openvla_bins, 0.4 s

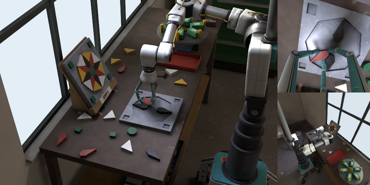R 50 53 1805, 1 79 61, -57 51 -65, 32, tips 0 -23 199, 19 11 199, -21 11 199. Base. Camera 1974, -1 -79 -61

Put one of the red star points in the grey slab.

128 128 128 128 128 128 47 128 123 129 135 131 130 119 132 130 128 128 128
